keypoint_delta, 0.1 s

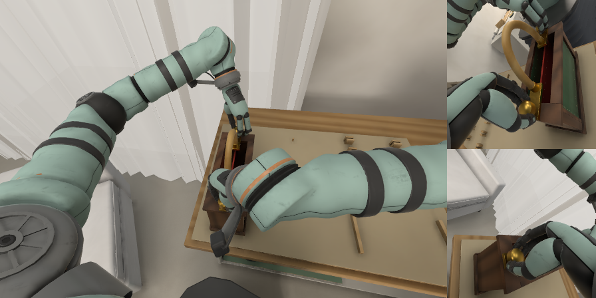R -22 377 183, 0 100 -1, -55 0 84, 18, tips 14 24 104, 21 55 105, 5 54 105. L 12 377 386, 1 100 -1, -54 1 84, 18, tips 12 -23 104, 20 -54 105, 5 -54 105. Base. Head 27 42. Camera 546, -5 76 65, 100 7 0

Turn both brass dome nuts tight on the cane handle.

R500499501495501503507500499t499500500i500501500m500501500 L501500499503499500492500503t501500500i500499500m500499500 B500500500 E499500
